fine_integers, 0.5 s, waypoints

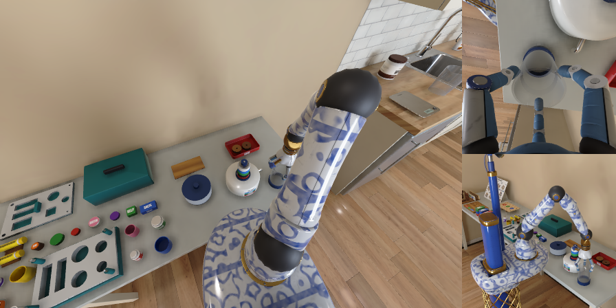R 372 -228 119, 0 0 -100, 98 -19 0, 74, tips 0 -44 147, 39 22 146, -40 23 146. Base. Head -17 53. Camera 11 129 829, 58 -17 -80, -29 -96 0
37247,-22841,11880,24206,20000,64,7396,0,-4421,14652,3872,2189,14649,-4013,2299,14648,0,0,0,-2918,9197

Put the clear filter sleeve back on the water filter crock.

37369,-22564,18756,19693,24456,73,5896,0,-2407,14181,1260,740,13865,-1381,805,13856,20,-27,5,-2914,9197
